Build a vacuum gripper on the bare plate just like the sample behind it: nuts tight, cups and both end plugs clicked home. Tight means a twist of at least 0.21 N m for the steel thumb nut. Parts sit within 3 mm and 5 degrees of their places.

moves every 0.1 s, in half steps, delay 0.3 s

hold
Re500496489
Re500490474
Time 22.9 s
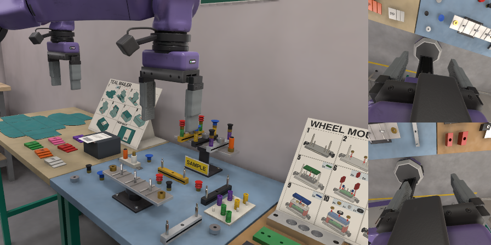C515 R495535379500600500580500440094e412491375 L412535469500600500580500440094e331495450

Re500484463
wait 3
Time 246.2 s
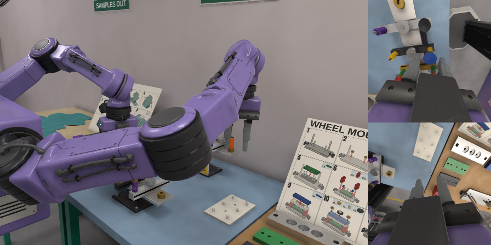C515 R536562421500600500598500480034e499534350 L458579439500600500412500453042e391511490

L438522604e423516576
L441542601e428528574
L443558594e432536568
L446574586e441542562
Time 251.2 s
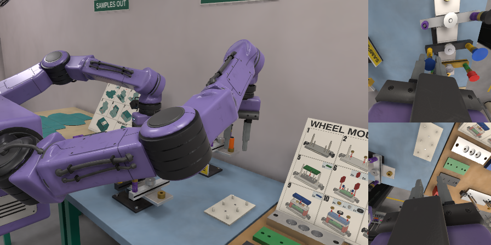C515 R536562421500600500598500480034e499534350 L477583457500600500412500453025e400522489

L499508503
L501512502
L500512500
L500514500
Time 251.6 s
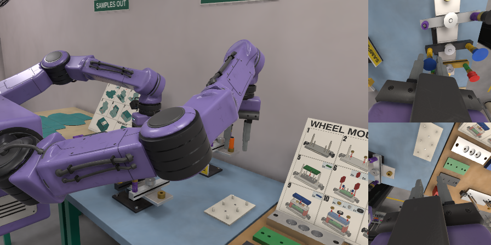C515 R536562421500600500598500480034e499534350 L477584457500600500412500453029e400523490

L500514500
hold
L500504500
hold
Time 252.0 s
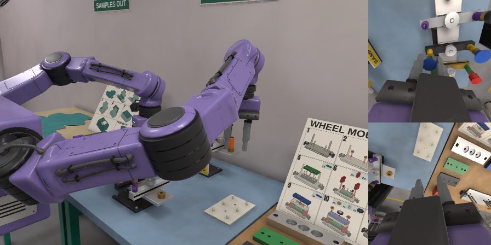C515 R536562421500600500598500480034e499534350 L478586457500600500412500453030e400523490

hold
L500504500
L500506500
L500514500
L500522500
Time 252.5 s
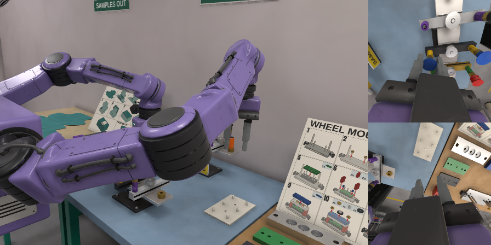C515 R536562421500600500598500480034e499534350 L478587457500600500412500453030e401524490

hold
hold
L500510500
L500498500
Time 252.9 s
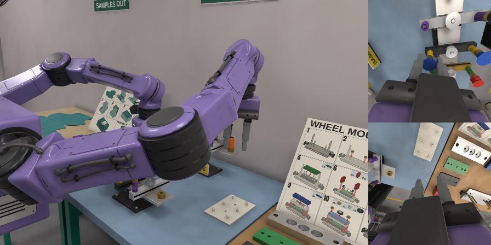C515 R536562421500600500598500480034e499534350 L478587457501600500412501453030e401524490

L500496500
hold
hold
R500498500500500500497 L500496500501500502510
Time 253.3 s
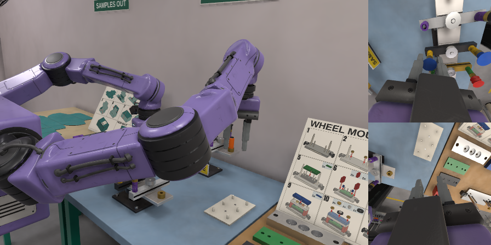C515 R536562421500600500598500480034e499534350 L478588457501600500412501453030e400523490

R500500500500500500497 Le501506504
hold
hold
R496496501 L499498503
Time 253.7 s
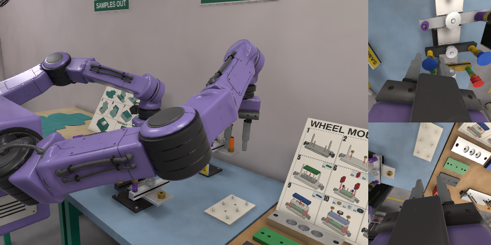C515 R536562421500600500598500480031e499534351 L478587457500600501412501453040e401524490

R488480507 L497478503
R474462515 L493454509499500498500
R443460536e494474517 L475436529
R413472552e496476521 L453430555
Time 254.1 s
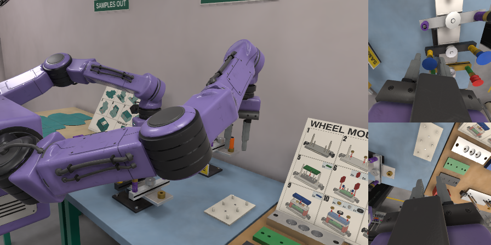C515 R536561421500600500598500480031e499533351 L478586458500600501412500453040e401524490

R393494566e496480523 L433440581500498500500
R386506571e498480527 L424454595
R386518569e500482532 L417470600
R386524569e500484539 L418480602
